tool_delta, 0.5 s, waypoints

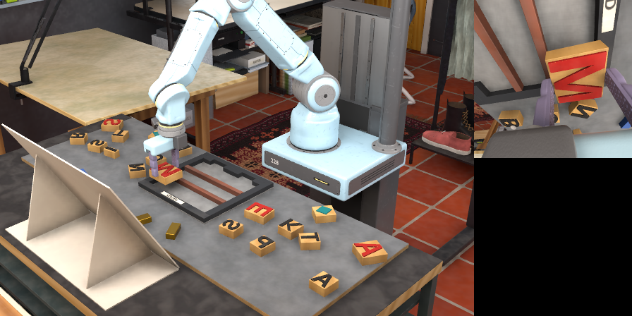R -175 782 1513, 0 100 0, -71 0 -70, 57. Base. Camera 855, -1 45 89, 100 1 0

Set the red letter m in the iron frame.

R501499514500500500491 B500500500
